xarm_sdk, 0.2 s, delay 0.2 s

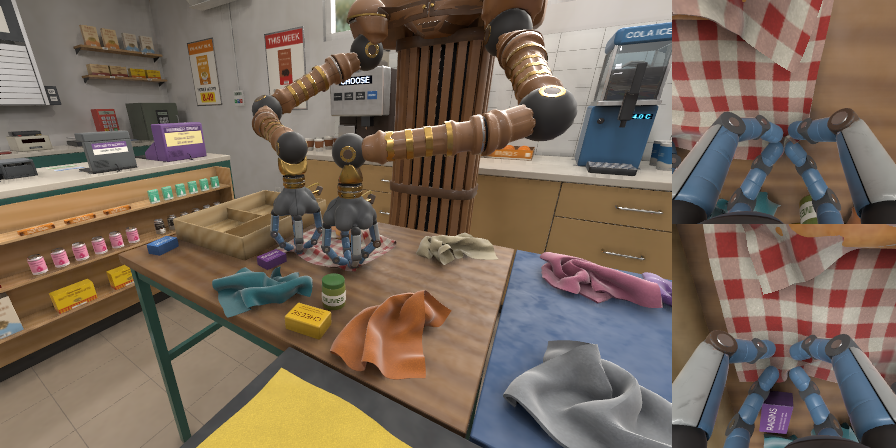R 653 -148 17, 0 0 -100, 71 71 0, 33, tips 0 -29 176, 24 0 175, 0 24 175, -23 0 175. L 657 32 17, 0 0 -100, -71 71 0, 16, tips 0 21 172, 16 0 170, 0 -15 170, -15 0 170. Base. Camera 1256 401 391, -77 -53 -36, -56 83 -2
right.set_servo_cartesian([653.0, -148.4, 16.5, 180.0, 0.1, 135.1])
right.set_gripper_position(142)
right.move_thumb(0.0, -28.6, 176.1)
right.move_index(23.7, -0.1, 174.9)
right.move_middle(0.3, 23.6, 175.1)
right.move_ring(-23.1, 0.0, 174.9)
left.set_servo_cartesian([656.8, 31.6, 16.7, -180.0, -0.1, -135.1])
left.set_gripper_position(70)
left.move_thumb(0.0, 21.0, 172.2)
left.move_index(15.8, 0.2, 169.6)
left.move_middle(0.3, -14.7, 169.9)
left.move_ring(-15.1, 0.1, 169.7)
base.move(0.0, 0.0, 0.0)

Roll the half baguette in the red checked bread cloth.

right.set_servo_cartesian([651.7, -145.8, 16.8, 180.0, 0.1, 135.1])
right.set_gripper_position(136)
right.move_thumb(0.0, -25.5, 179.0)
right.move_index(25.0, -0.3, 179.2)
right.move_middle(0.2, 24.5, 179.2)
right.move_ring(-24.9, -0.1, 179.1)
left.set_servo_cartesian([655.3, 28.3, 16.3, -180.0, -0.1, -135.1])
left.set_gripper_position(32)
left.move_thumb(0.0, 16.9, 172.0)
left.move_index(10.8, 0.2, 169.2)
left.move_middle(0.3, -11.0, 169.3)
left.move_ring(-10.2, 0.3, 169.0)
base.move(-0.1, 0.2, 0.0)
